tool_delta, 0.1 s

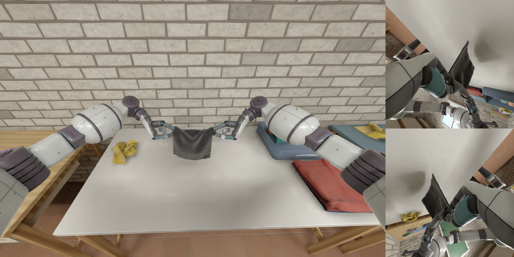R 123 460 568, -100 7 3, 3 74 -67, 0, tips 19 48 152, 25 69 153, 9 56 81. L -106 460 570, 100 7 1, 4 -75 67, 0, tips 19 -48 152, 25 -70 154, 9 -56 81. Base. Head 0 38. Camera 1502, 0 62 79, 100 0 0

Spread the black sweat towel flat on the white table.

R503500500t502503499i500499499m500500500 L502501500t503498500i500501499m500500500 B500500500
